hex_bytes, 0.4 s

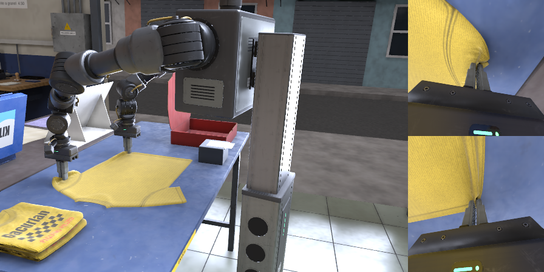R -334 516 1460, 0 100 0, -96 0 28, 5. L -506 516 1148, -1 100 0, -96 -1 28, 5. Base. Camera 1331, 1 28 96, 100 -4 0

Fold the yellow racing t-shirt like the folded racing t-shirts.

8037F5801800800800F137FE7F17FA800800800F07800800800
